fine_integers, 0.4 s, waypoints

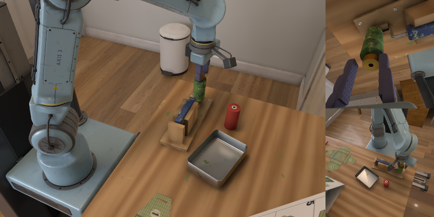R 373 284 941, -1 -1 -100, -14 -99 1, 34. Camera 559 -365 1419, -32 67 -67, 91 42 -1
37264,28400,94092,31259,-2252,-99,3387

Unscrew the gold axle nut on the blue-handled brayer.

36360,28269,94181,29485,-10573,-86,3387
